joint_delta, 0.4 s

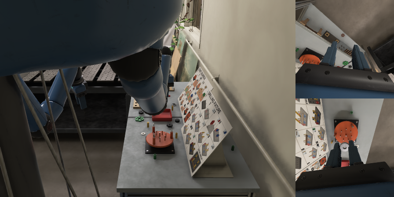R joints -8 43 70 0 -113 -21, 657 -132 300, 0 -1 -100, -49 87 -1, 23. L joints 5 19 107 0 -114 -43, 553 254 270, 20 1 -98, 61 78 13, 40. Torso joints 825. Base. Camera -399 -398 798, 87 28 -41, 31 -95 0

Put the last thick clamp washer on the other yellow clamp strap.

R501500500500500499477 L499500500499500501500 B489580469
